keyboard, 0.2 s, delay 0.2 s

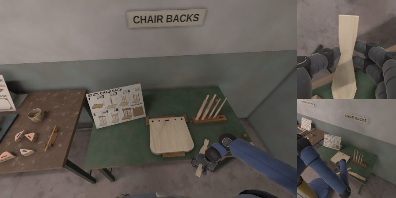R 345 986 258, 2 100 3, -88 1 47, 19, tips 0 -20 176, 15 20 178, -15 21 178. Base. Camera 999, 0 75 66, 100 0 0

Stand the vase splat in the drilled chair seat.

> r9 x15
